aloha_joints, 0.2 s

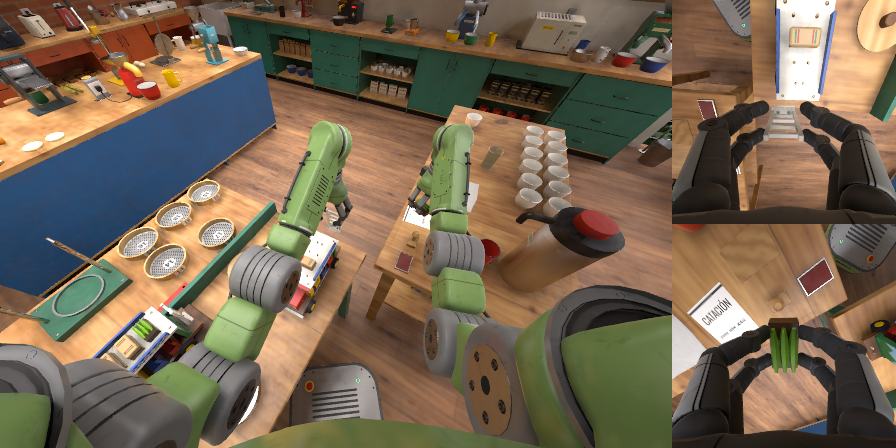R joints 17 24 51 37 121 147 -11, 596 -357 259, 0 0 -100, -42 91 0, 25, tips 19 -20 145, 18 21 145, -18 21 145, -18 -20 146. L joints -27 18 73 22 116 151 22, 543 -34 309, 0 2 -100, 52 85 1, 34, tips 18 25 147, 18 -25 146, -18 -29 147, -18 29 147. Torso joints 847. Base. Camera 110 -10 846, 60 -5 -80, -9 -100 0
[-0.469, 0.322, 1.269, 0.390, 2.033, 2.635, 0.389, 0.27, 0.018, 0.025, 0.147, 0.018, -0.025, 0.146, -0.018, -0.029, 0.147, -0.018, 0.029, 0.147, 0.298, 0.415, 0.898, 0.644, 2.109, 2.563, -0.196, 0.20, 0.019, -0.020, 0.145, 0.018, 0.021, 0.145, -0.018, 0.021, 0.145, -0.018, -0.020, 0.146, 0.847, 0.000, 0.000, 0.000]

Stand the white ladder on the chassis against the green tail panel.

[-0.429, 0.239, 1.118, 0.657, 2.191, 2.436, 0.503, 0.27, 0.018, 0.025, 0.147, 0.018, -0.025, 0.147, -0.018, 0.011, 0.130, -0.018, -0.010, 0.130, 0.299, 0.418, 0.894, 0.644, 2.111, 2.561, -0.195, 0.08, 0.019, 0.007, 0.131, 0.017, -0.020, 0.122, -0.019, -0.019, 0.123, -0.019, 0.020, 0.123, 0.848, 0.000, 0.000, 0.000]
